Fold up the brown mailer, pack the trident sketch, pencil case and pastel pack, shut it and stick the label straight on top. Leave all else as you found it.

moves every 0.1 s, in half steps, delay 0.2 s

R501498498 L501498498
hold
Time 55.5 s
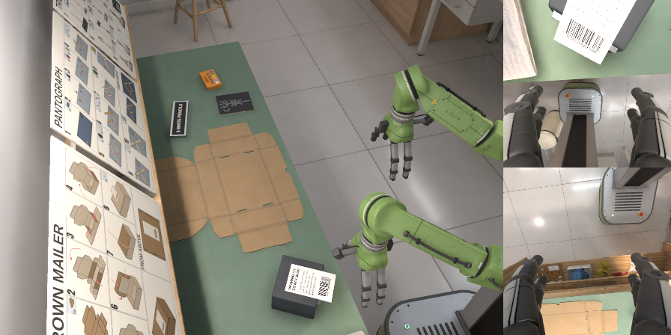C550 R594741464500600500519500402126t518426647i518574647m482574647r482426647e659699428 L565758382500600500481500598126t518574647i518426647m482426647r482574647e635705351

Re499514502
Re495522503 Le501500498
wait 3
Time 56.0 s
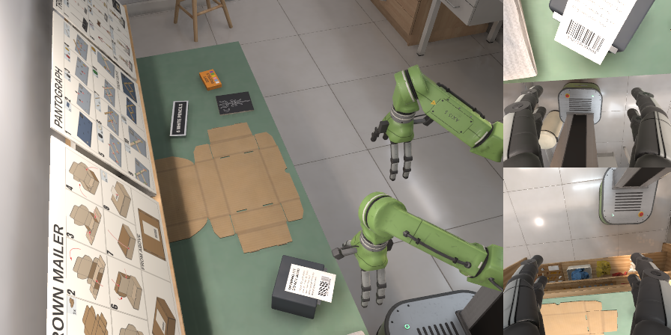C550 R594741464500600500519500402126t518426647i518574647m482574647r482426647e658701428 L565758382500600500481500598126t518574647i518426647m482426647r482574647e635705351

hold
B501496500
B502490501
B504483502
R500502506 B505477502
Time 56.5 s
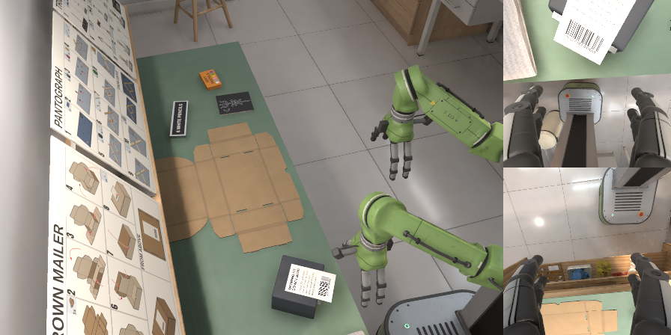C550 R593741465500600500519500402126t518426647i518574647m482574647r482426647e658701430 L565758383500600500481500598126t518574647i518426647m482426647r482574647e635705352

L500500506 B506471502
B508465503
B509460504
B510455504
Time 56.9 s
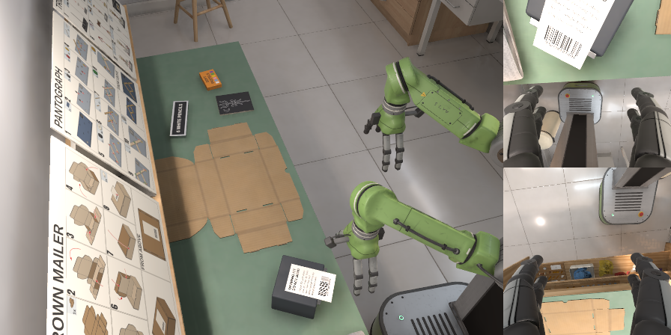C550 R588741475500600500519500402126t518426647i518574647m482574647r482426647e653701440 L560758392500600500481500598126t518574647i518426647m482426647r482574647e630705362

B511451505
B512447505
B513443505
B514439505
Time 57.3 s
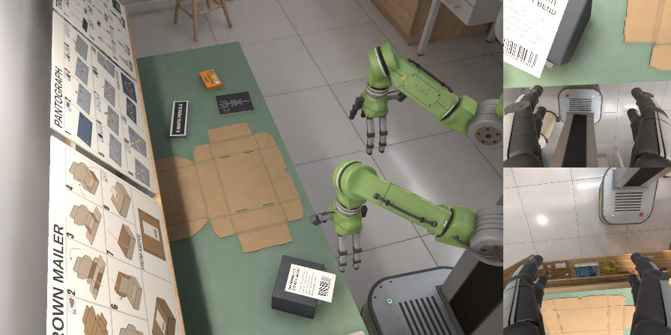C550 R579741492500600500521500402126t518426647i518574647m482574647r482426647e644701458 L552758409500600500479500598126t518574647i518426647m482426647r482574647e623705380

B514437506
B514436506
B515435506
B515434506
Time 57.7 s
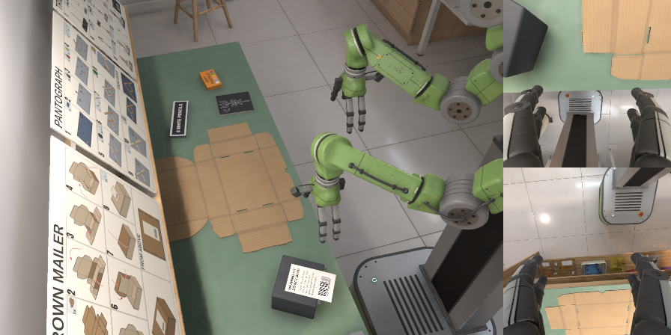C550 R567741515500600500522500403126t518426647i518574647m482574647r482426647e633701482 L541758431500600500478500597126t518574647i518426647m482426647r482574647e612705403

B515434506
B514435506
B514436506
B514438506
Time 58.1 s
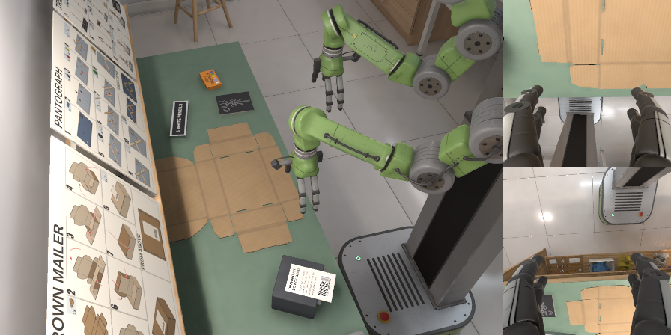C550 R552741541500600500524500403126t518426647i518574647m482574647r482426647e620701506 L528758457500600500476500597126t518574647i518426647m482426647r482574647e601705427

B514441505
B513445505
B511448505
B510452505
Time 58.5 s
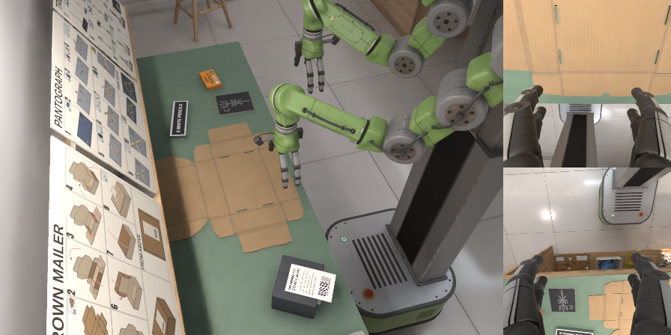C550 R540741562500600500526500403126t518426647i518574647m482574647r482426647e608701528 L517758477500600500474500597126t518574647i518426647m482426647r482574647e591705449

B510457504
B509463503
B507468503
B505474502
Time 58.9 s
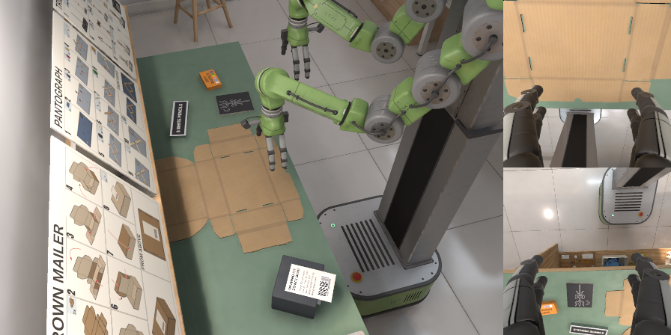C550 R532741575500600500527500404126t518426647i518574647m482574647r482426647e599701544 L510758490500600500473500596126t518574647i518426647m482426647r482574647e583705465

B504480502
B503487501
B502493501
hold
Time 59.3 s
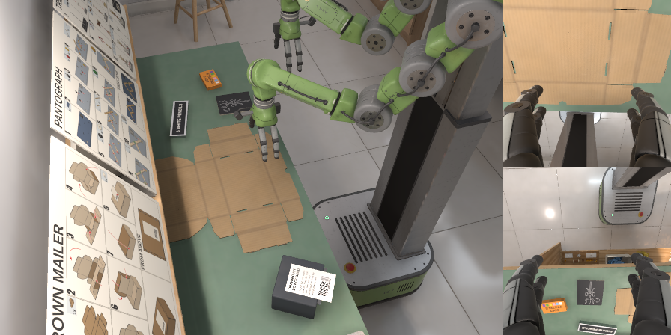C550 R527741583500600500527500404126t518426647i518574647m482574647r482426647e595701552 L506758498500600500473500596126t518574647i518426647m482426647r482574647e579705472

hold
hold
hold
hold
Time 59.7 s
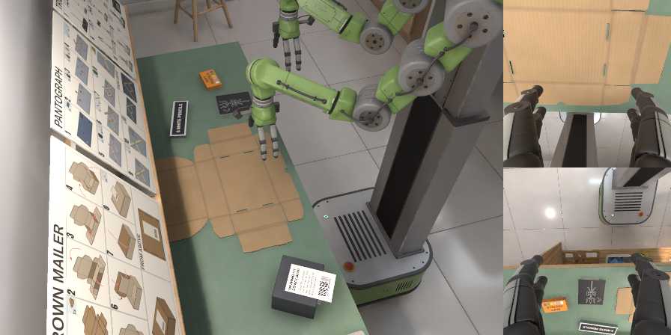C550 R527741582500600500527500404126t518426647i518574647m482574647r482426647e595701553 L506758497500600500473500596126t518574647i518426647m482426647r482574647e578705473

R478498476 L493492481500470500500
R456496450e479496516 L483486459500442500500
R444496433498500499500e470488517 L477482446500428500500e489494491
R445496432497500500500e463488513 L477482444500426500500
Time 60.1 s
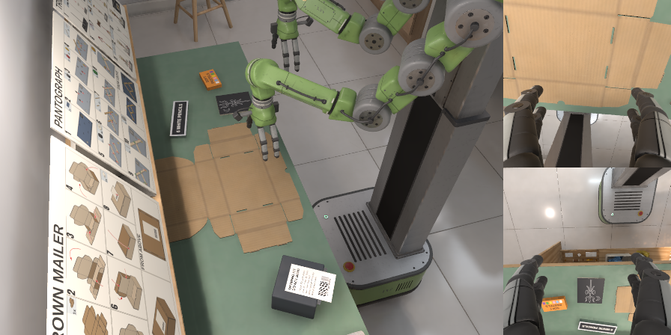C550 R523741578500600500527500404126t518426647i518574647m482574647r482426647e592701554 L504757494500600500455500589126t518574647i518426647m482426647r482574647e577704472

R445494432 L480484443500426500500
R445494435 L480482446500426500500
R445494435497500500500 L480482449500426500500
R445496435e446494499 L478480449500426500500
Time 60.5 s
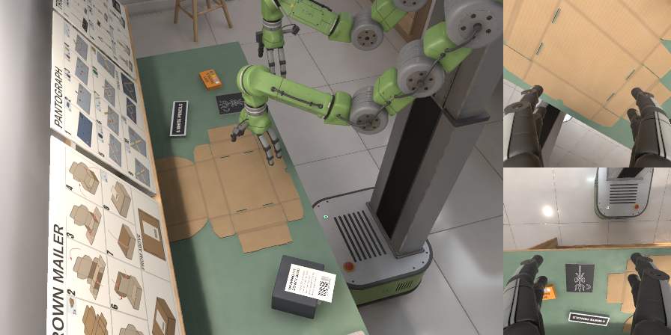C550 R511740564501600500527499404126t518426647i518574647m482574647r482426647e584700556 L499753483500600501416500554126t518574647i518426647m482426647r482574647e574703468

R444496436496498502500e444490494 L477482446498428499500
R445496435496498502500 L477484446498428499500
R445494435 L479482448500428500500
R444494433497500500500 L479482448500426500500
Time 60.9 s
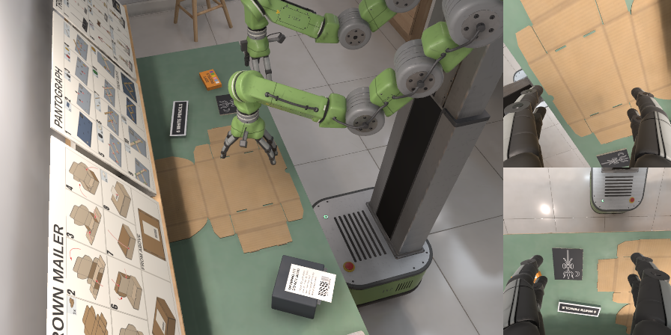C550 R498740550501600498528497404126t518426647i518574647m482574647r482426647e573699556 L493750471501600501400501498126t518574647i518426647m482426647r482574647e570701465

R445494435 L480482446500426500500
R444494436 L480482446501426498500
R444494436496500502500 L479480448501428498500
R445494435 L479480448501428498500
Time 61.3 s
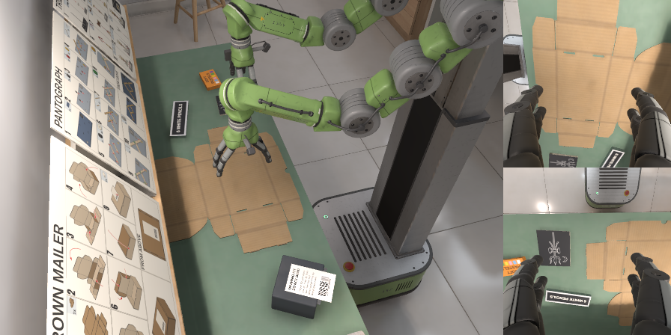C550 R486739536502600497528497404126t518426647i518574647m482574647r482426647e560697552 L489746460501600502415502448126t518574647i518426647m482426647r482574647e565698461

R445494435 L479482448501426498500
R444494436 L479482448503426500500
R444494436497500500500 L479482448503428500500
R445494438 L480482446504428498500
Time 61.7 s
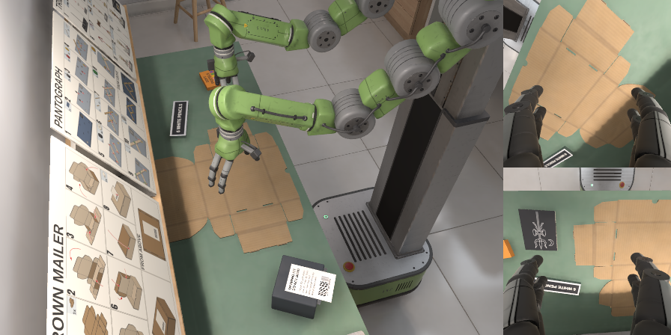C550 R475739525502600496528495404126t518426647i518574647m482574647r482426647e547694546 L484743451501600503447503416126t518574647i518426647m482426647r482574647e560694456

R444494436 L480482446504426498500
R444496436497500503500 L480480446501426498500
R445494435 L479480448501426498500
R450494442496500502500 L481482452503432500500
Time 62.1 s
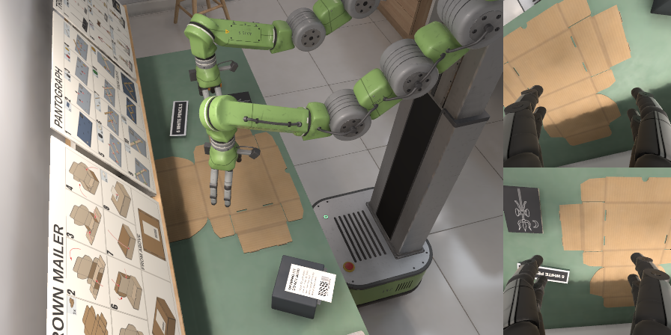C550 R462738510503600495528494404126t518426647i518574647m482574647r482426647e534687539 L479739438499600506502506400126t518574647i518426647m482426647r482574647e555690450

R469494463 L489488470503456500500
hold
R502498501
hold
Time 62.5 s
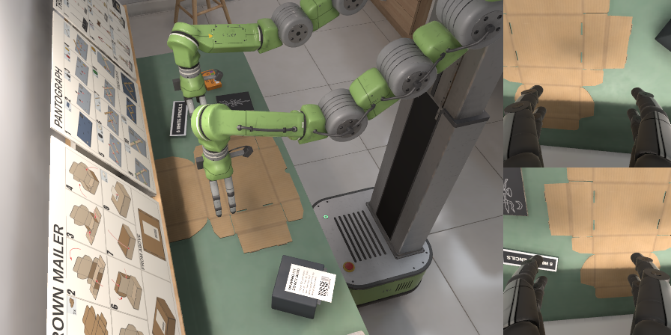C550 R456738503503600494528493404126t518426647i518574647m482574647r482426647e527681534 L476738433498600507528507404126t518574647i518426647m482426647r482574647e553686447

hold
hold
hold
L503498500
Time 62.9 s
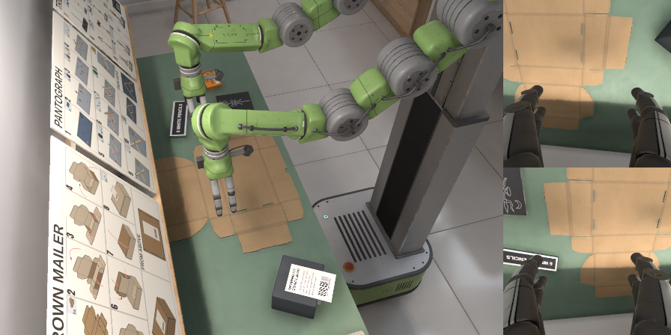C550 R456738503502600493528493404126t518426647i518574647m482574647r482426647e527681534 L477737433498600507528507404126t518574647i518426647m482426647r482574647e553686447

hold
hold
R504498501 L504498501
R504506501e496508499 L504506501e496504499
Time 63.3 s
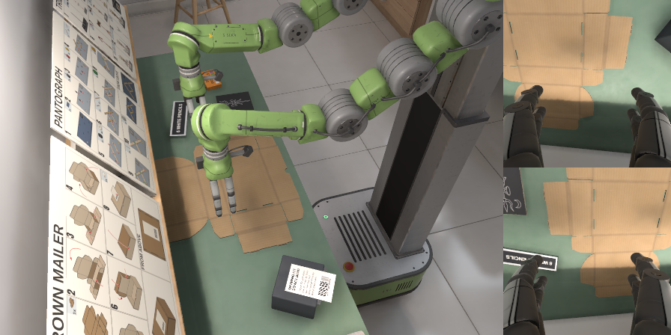C550 R456738503502600493528493404126t518426647i518574647m482574647r482426647e527681534 L477738433498600507528507404126t518574647i518426647m482426647r482574647e553686447

R503520500e496522499 L503520500e496518499
R502538501e496536499 L503538500e496534499
R502550501e496542499 L503548500e496542499
R502556501e498546499 L503556500e497544500
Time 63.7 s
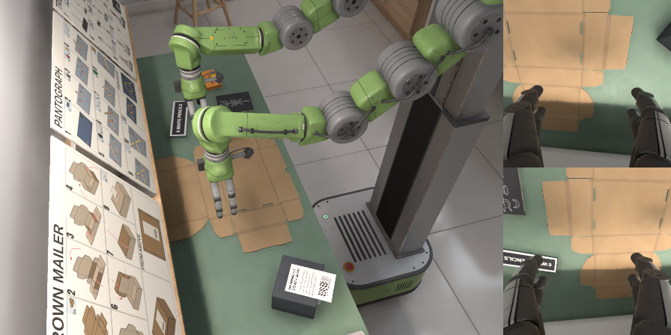C550 R456742503502600493528493404126t518426647i518574647m482574647r482426647e527686534 L477742433498600507528507404126t518574647i518426647m482426647r482574647e553690447

R503552500e498544499 L503552500e497542500
R504542501e498542499 L504544501e496540499
R504538501e498540499 L503538503e496540499
R503540503e496542499 L503540503e496540499
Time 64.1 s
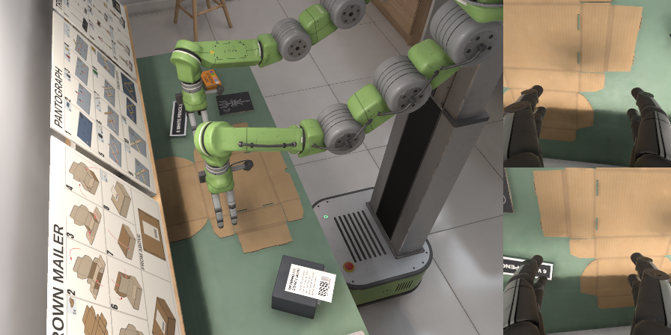C550 R456753503502600493528493404126t518426647i518574647m482574647r482426647e527695534 L477753433498600507528507404126t518574647i518426647m482426647r482574647e553700447

R504544501e496540499 L503540500e496540499
R502538501e496538499 L503536500e496540499
R503526500e496534499 L503526500e494536498
hold
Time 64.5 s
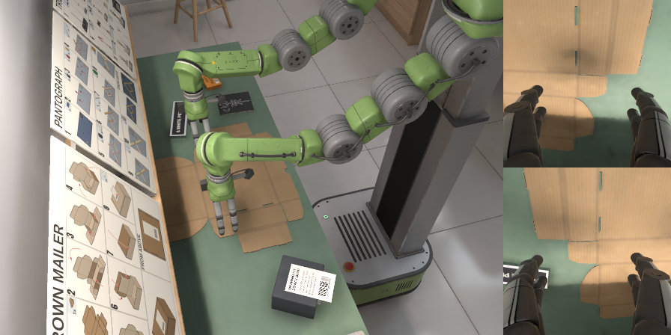C550 R456762503502600493528493404126t518426647i518574647m482574647r482426647e527704534 L477761433498600507528507404126t518574647i518426647m482426647r482574647e553709447

hold
hold
hold
R502500501
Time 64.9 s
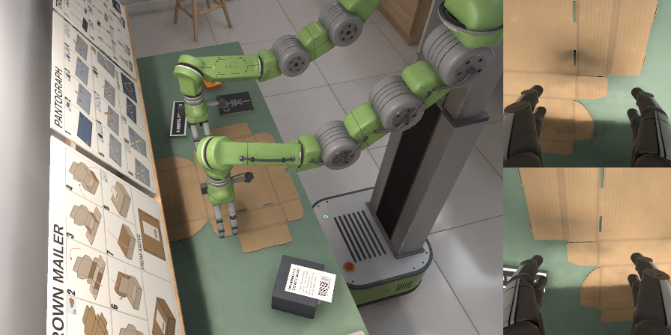C550 R456763503502600493528493404126t518426647i518574647m482574647r482426647e527707534 L477763433498600507528507404126t518574647i518426647m482426647r482574647e553712447

R502506501 L500506500
R500532503 L497534500
R500558503500502500500 L496558499
R502566501 L497566500500502500500
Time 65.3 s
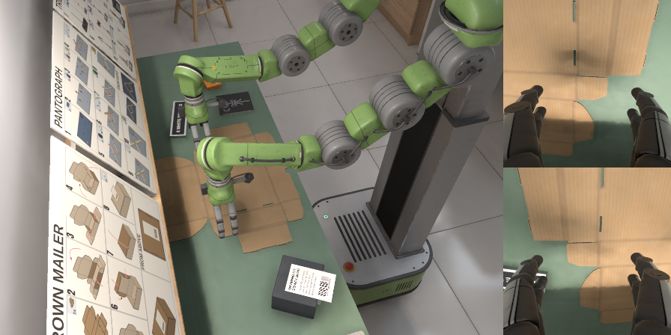C550 R456767503503600493528493404126t518426647i518574647m482574647r482426647e527707534 L476767433498600507528507404126t518574647i518426647m482426647r482574647e553711447

R502556501 L500556500
R504542501 L503544503
R509528502 L510532503
R525516508 L523514507
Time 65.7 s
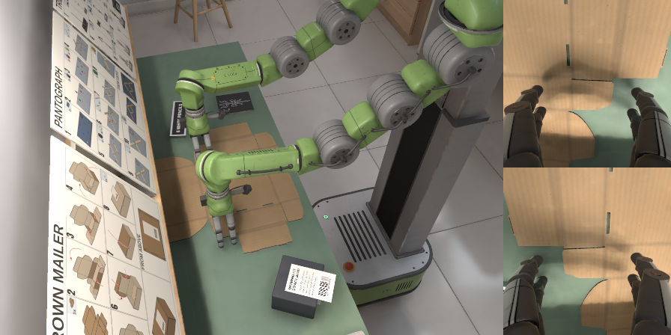C550 R456778503503600493527493404126t518426647i518574647m482574647r482426647e527708534 L475778433499600507527507404126t518574647i518426647m482426647r482574646e552711446

R542510515 L544508514
R558508521 L558508521
R567508523 L566508525
R570508526t501502501r500502501 L570506529t501498501
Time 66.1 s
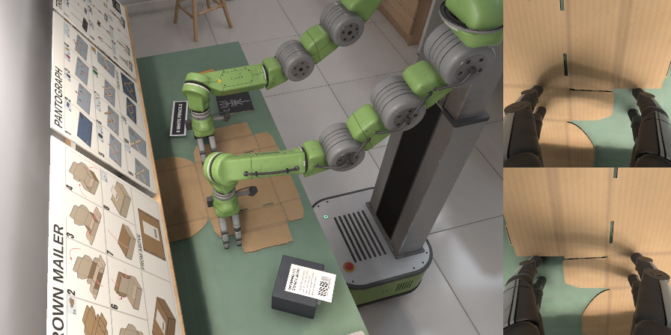C550 R463779506501600494528494404126t518424646i518574647m482574647r482425646e534715536 L483779435498600505527506404126t518576646i518426647m482426647r482575646e559718449

R572506527 L570506529t501497501r500498501
R572506527t501503501 L570506529
R570506526 L570506529t501497501
R569508527t501503501r500502501 L570506529t501496502r500497501
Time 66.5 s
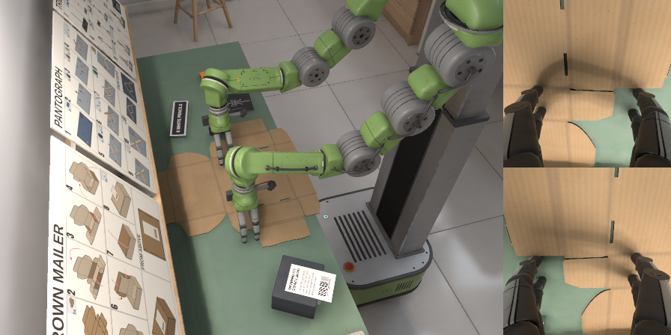C550 R475779511501600494528494404126t518425646i518574647m482574647r482425646e547724541 L495779440497600505526506404126t518575646i518426647m482426647r482575646e571727452

R567508526t501503501 L567506526
R556508521 L556506521
R541506514t501504502r500503501 L540506515
R525506508 L521506510t501496501
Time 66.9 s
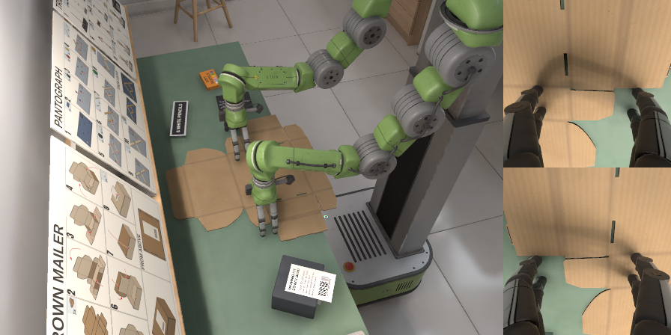C550 R487779515501600495528495404126t518425646i518574647m482574647r482425646e558728545 L507779445498600505526505404126t518575647i518426647m482426647r482574647e583733455

R512508505497502497500
hold
L506506502
R504502501 L505500504
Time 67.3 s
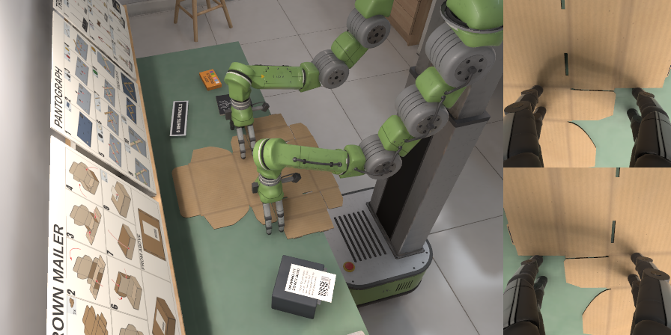C550 R489779516501600495528495404126t518426647i518574647m482574647r482427647e560729546 L509779445498600505526505404126t519575646i518426647m482426647r482574646e584733456

R498478499t501503501 L499478502
R487456502r500501500 L493456505505500504500
R469452515499500502500t500500499 L494454526500504516500t500500501r500500501
R458466530503500503500t499498499r500498499 L502470549496510526500t499502500r500501500
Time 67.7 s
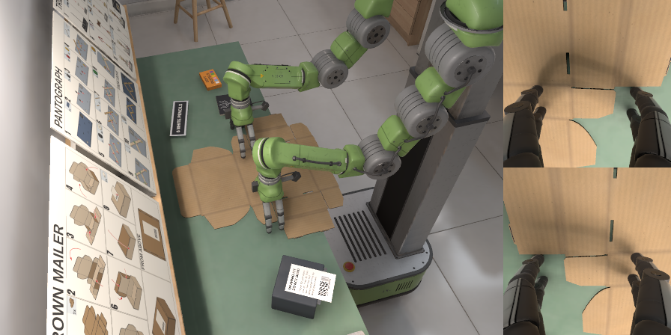C550 R488775516502600494527494404126t519429648i518574647m482574647r482428647e558728546 L508775446497600506526507404126t519571647i518426647m482426647r482573647e583733455

R453478539503500503500 L508486565494512532500t499502499
R448482542503500505500 L508492567494514535500
R448486542503500505500t500499500 L508494567496514536500t500501499
R448488542506500505500 L507494566496514536500
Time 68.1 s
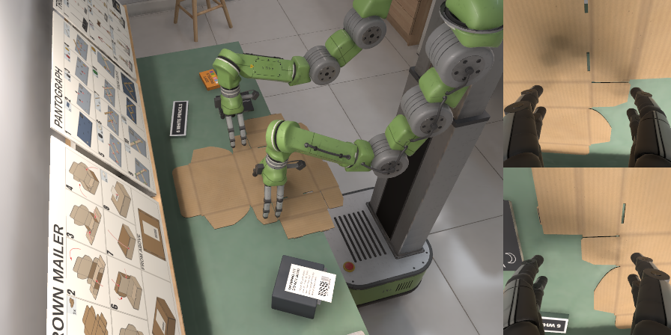C550 R477769525499600496528496404126t518427647i518574647m482574647r482426646e551724546 L508770459475597503516507401126t518573647i518426647m482426647r482574647e594736460

R448486542506500505500 L507494566496514536500
R451486542506500505500 L507496566496514536500
R451486542505500507500 L507496566494514537500
R451488542506502505500 L507496566494514537500
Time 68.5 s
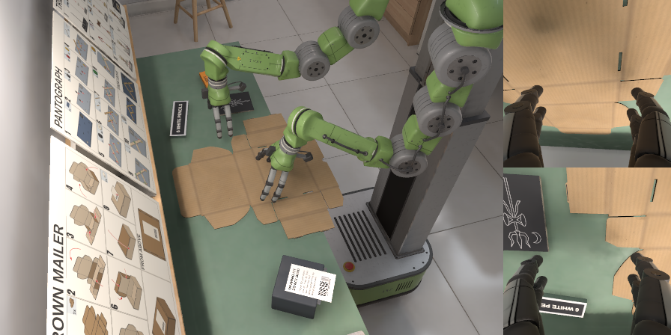C550 R467767532497600499528500404126t518426647i518574647m482574647r482426646e543720547 L508769471455589503506506400126t518574646i518426647m482426647r482574647e609739461

R449486541506500505500 L508496565494514537500
R449484541505500507500 L508496565496514536500
R451486539503500505500 L508496565496514536500
R455488538503500505500 L507496559496512533500
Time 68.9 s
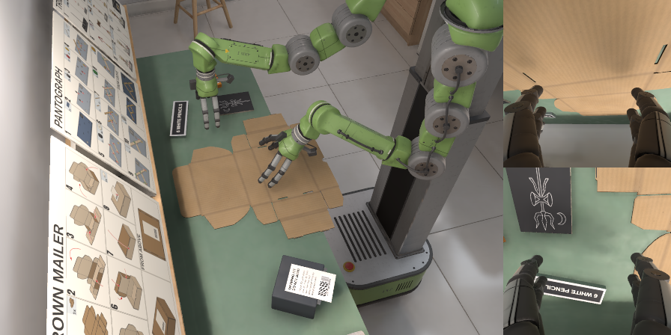C550 R456765541494600503528504404126t518426647i518574647m482574647r482426646e535716549 L509768484435575505495502400126t518574646i518426647m482426647r482574647e621739458

R472492523 L504498538497508521500
hold
R502496501502500501500 L502500501500502503500
hold
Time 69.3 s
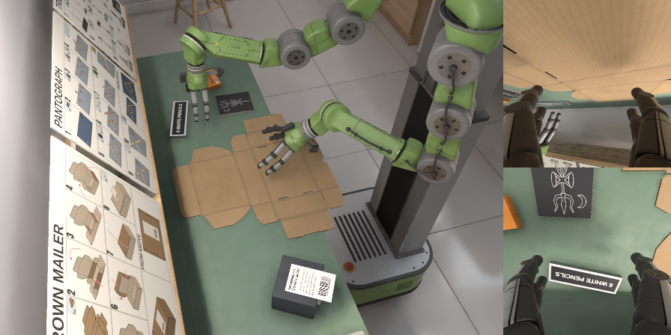C550 R450763546492600504528506404126t518426647i518574647m482574647r482426646e531713551 L509767493424565507490499401126t518574646i518426647m482426647r482574647e625738455

hold
hold
hold
R504498498
hold
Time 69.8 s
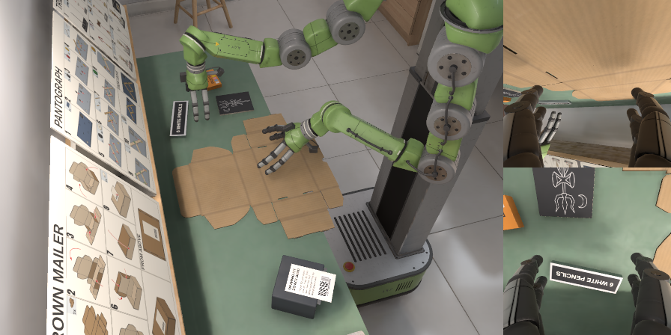C550 R450763546492600505528507404126t518426647i518574647m482574647r482426646e531713551 L509767493424564508489499401126t518574646i518426647m482426647r482574647e626738455

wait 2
B495500500
B481499501
B466499502
B456498502
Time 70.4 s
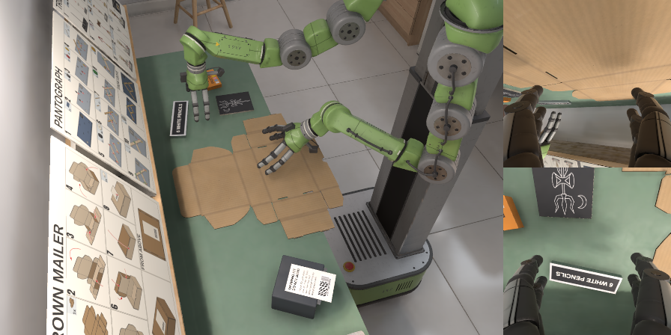C550 R450764546492600505528507404126t518426647i518574647m482574647r482426646e534713551 L510767493424565508489499401126t518574646i518426647m482426647r482574647e628738456

B458499502
B469499502
hold
hold
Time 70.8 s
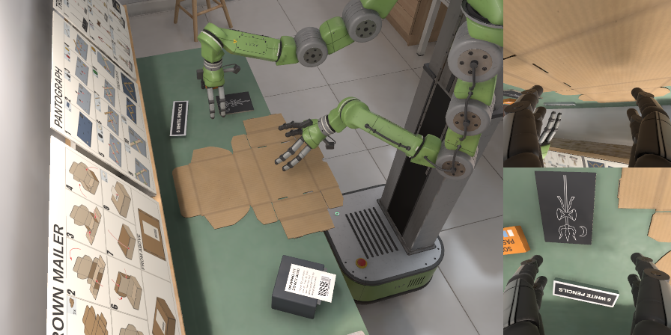C550 R470761552490599504528507404126t518426647i518574647m482574647r482426646e549713556 L529766499423564507490498401126t518574646i518426647m482426647r482574647e644738461

L482510493
hold
hold
hold
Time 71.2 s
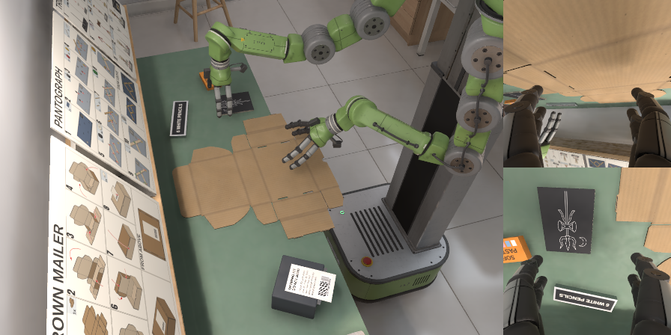C550 R467764550492600505528507404126t518426647i518574647m482574647r482426646e549713556 L526768497424565507490499401126t518574646i518426647m482426647r482574647e644738461

hold
hold
hold
hold
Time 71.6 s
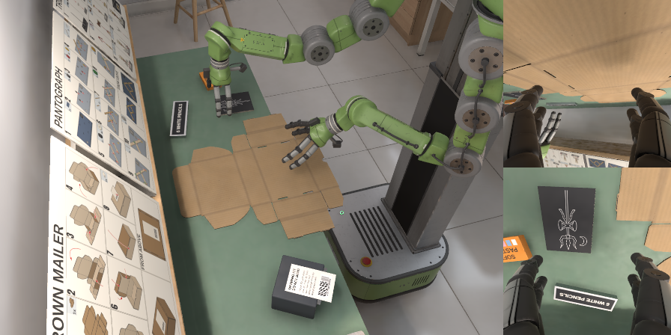C550 R469762551491600504528507404126t518426647i518574647m482574647r482426646e549713556 L528767498424564507490499401126t518574646i518426647m482426647r482574647e645738461

Rt500502500i500504498m500504498r500503500
Ri500516492m500516492r500506501
Rt500518505i500518490m500518490r500520505
Rt500531507i500518489m500518489r500520504
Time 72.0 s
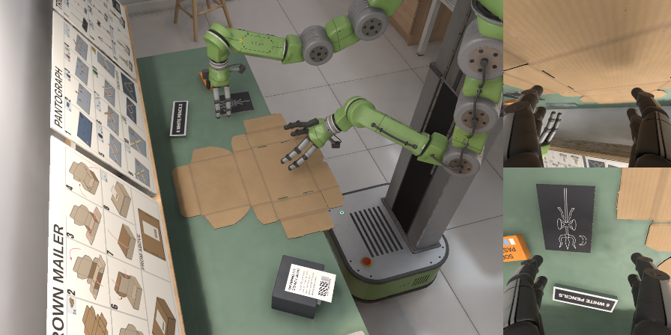C550 R468763551492600505528507404126t518428647i518579644m482579644r482430647e549713556 L527767498424565507490499401126t518574646i518426647m482426647r482574647e644738461

Rt500531506i500516489m500516489r500520504
Rt500534500i500512491m500512491r500520501
Rt500533497r500520500
R503498500t500532494r500520499
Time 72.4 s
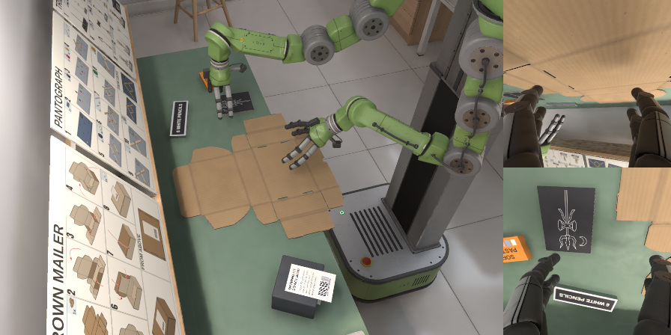C550 R468763551492600505528507404121t518465654i518602630m482602630r482454652e549713556 L528767498424564507490499401126t518574646i518426647m482426647r482574647e644738461

Rt500529491i500503498m500503498r500519498
Rt500520491r500519496
Rt500513491i500501498m500501498r500519495
Rt500509491r500518494
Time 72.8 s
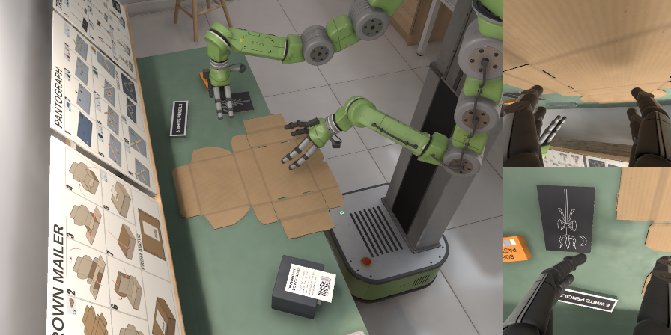C550 R468763551492600505528507404085t518501646i518603629m482603629r482476650e549713556 L528767498424564507490499401126t518574646i518426647m482426647r482574647e644738461

R501500498t500509489r500517493 L503502500
R499510502t500509488i500501500m500501500r500517492 L500516500
R497518503500502500500t500506490r500515492 L500530500500502500500
R495524506r500511492 L498536499
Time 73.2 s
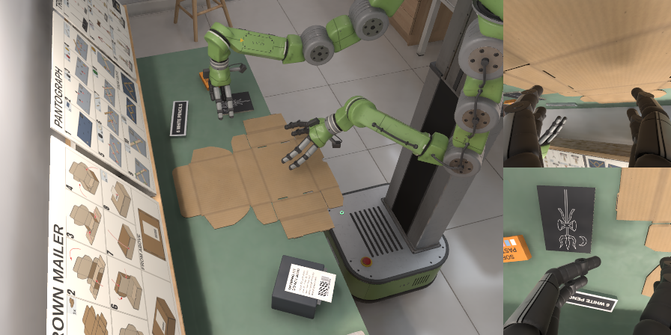C550 R468763551492600504528507404072t518515633i518603628m482603628r482498642e549713556 L528768498424564507490499401126t518574646i518426647m482426647r482574647e645738461

R496524505r500506494 L498534499500502503500
R499522504497500500500r500504494 L500524500499500504500
R500520500r500503494 L503512500498500506500
R501518498496500499500r500503495 L504506501498500506500
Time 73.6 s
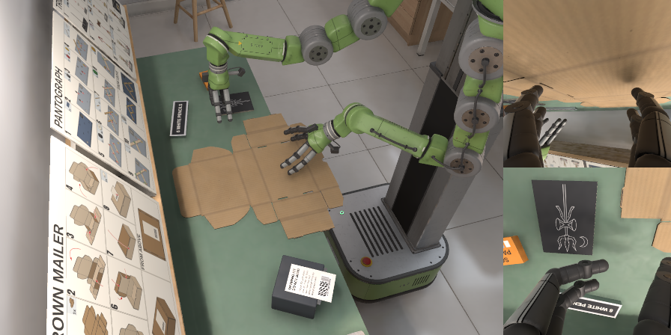C550 R467769552492600505527507404069t518519625i518604628m482604628r482511633e548714556 L527775498423564508489498401126t518574646i518426647m482426647r482574647e645738461

R503518497496500499500t500501499r500503494 L506508500498500506500
R503514500t500501498r500502494 L506508500495500512500
R501512498497500500500t500501497r500502494 L508508499494500516500
R501510498497500500500t500501497r500502495 L510508501493500520500
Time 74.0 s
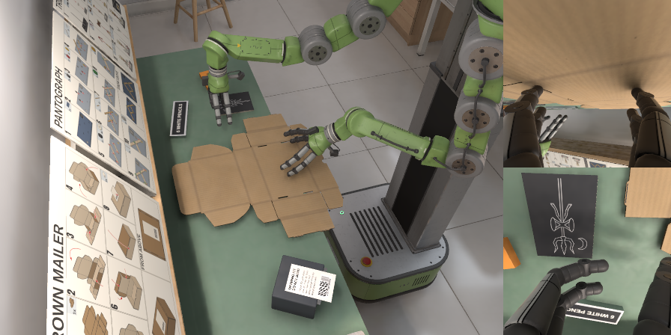C550 R467773552493600502527503404068t518520624i518604628m482604628r482515625e548714557 L527775498420559507489497401126t518574646i518426646m482426647r482574647e647738460

R503510497497500500500t500501497 L508508499493500520500
R503508497497500500500t500500497 L507508501492500519500
R503508497497500500500t500500497r500500499 L508510499492500519500
R501508498497500500500t500500497 L507510501492500519500t501500501
